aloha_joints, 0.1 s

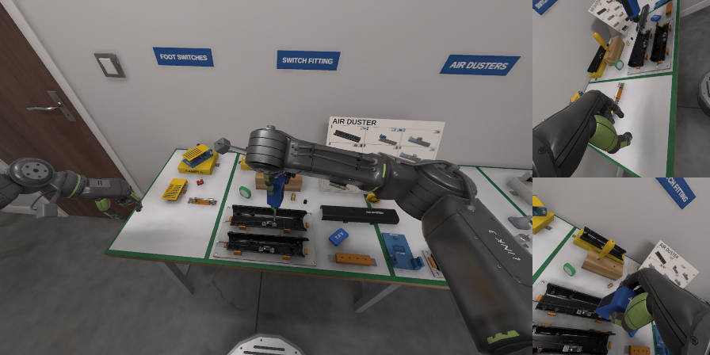R joints 81 11 -79 103 45 -108 95, 483 13 234, 1 -1 -100, 96 -27 1, 35, tips 16 21 124, 22 71 125, 5 71 125, -13 68 121, -28 88 110. L joints 31 85 -40 92 115 -57 -57, 421 442 145, 0 1 -100, -63 77 1, 18, tips 15 -24 124, 15 -70 125, 6 -43 74, -10 -40 66, -22 -39 60. Torso joints 463. Base. Camera 105 9 635, 71 5 -70, 7 -100 0
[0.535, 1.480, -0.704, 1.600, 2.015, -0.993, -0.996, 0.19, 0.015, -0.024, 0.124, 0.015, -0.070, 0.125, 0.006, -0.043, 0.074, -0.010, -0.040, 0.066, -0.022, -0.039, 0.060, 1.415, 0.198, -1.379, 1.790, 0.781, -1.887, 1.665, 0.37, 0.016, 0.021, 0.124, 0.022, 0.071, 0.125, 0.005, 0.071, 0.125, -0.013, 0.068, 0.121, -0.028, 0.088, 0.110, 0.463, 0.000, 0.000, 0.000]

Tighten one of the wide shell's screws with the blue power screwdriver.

[0.534, 1.480, -0.703, 1.600, 2.015, -0.993, -0.996, 0.19, 0.015, -0.023, 0.124, 0.015, -0.070, 0.125, 0.006, -0.043, 0.074, -0.010, -0.040, 0.066, -0.022, -0.039, 0.060, 1.416, 0.197, -1.376, 1.788, 0.785, -1.888, 1.661, 0.22, 0.018, 0.065, 0.105, 0.021, 0.046, 0.116, 0.005, 0.057, 0.120, -0.011, 0.062, 0.120, -0.028, 0.089, 0.110, 0.463, 0.000, 0.000, 0.000]
